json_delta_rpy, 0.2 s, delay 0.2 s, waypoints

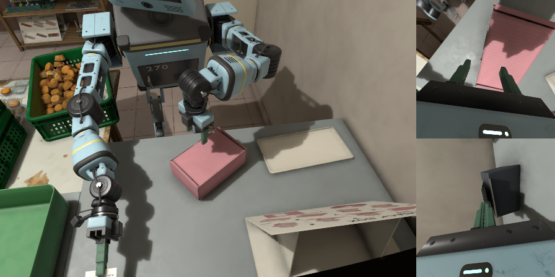R 898 -253 98, 98 -8 -21, -21 1 -98, 0. L 542 50 141, -4 -3 -100, 85 52 -4, 65. Base. Camera 1128 -11 808, -64 11 -76, 20 98 -2

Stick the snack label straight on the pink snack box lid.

{"right": {"position": {"x": 0.0, "y": 0.0, "z": 40.0}, "rotation": {"roll": -0.1, "pitch": 0.0, "yaw": 0.0}}, "left": {"position": {"x": -0.9, "y": -0.1, "z": 0.3}}, "base": {"forward": -0.1, "left": 0.4, "turn_left": 0.0}}
